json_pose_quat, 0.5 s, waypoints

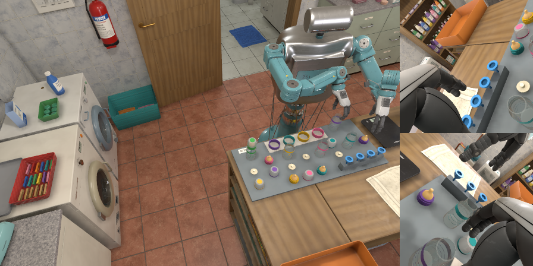R 362 86 1011, 0 -1 -100, 98 21 0, 63, tips 15 8 125, 21 85 126, 4 86 125. L 500 180 1070, 0 0 -100, -95 30 0, 96, tips 15 12 123, 21 -106 124, 4 -106 125. Base. Camera 1315 -613 2063, -64 -5 -76, 3 100 -9
{"right": {"position": [0.362, 0.086, 1.011], "rotation": [0.003, 0.629, 0.777, -0.004], "gripper": 0.063, "thumb": [0.015, 0.008, 0.125], "index": [0.021, 0.085, 0.126], "middle": [0.004, 0.086, 0.125]}, "left": {"position": [0.500, 0.180, 1.070], "rotation": [0.001, -0.592, 0.806, 0.002], "gripper": 0.096, "thumb": [0.015, 0.012, 0.123], "index": [0.021, -0.106, 0.124], "middle": [0.004, -0.106, 0.125]}, "base": [0.000, 0.000, 0.000]}

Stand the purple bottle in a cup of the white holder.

{"right": {"position": [0.359, 0.096, 1.005], "rotation": [0.002, 0.626, 0.780, 0.000], "thumb": [0.015, 0.007, 0.125]}}
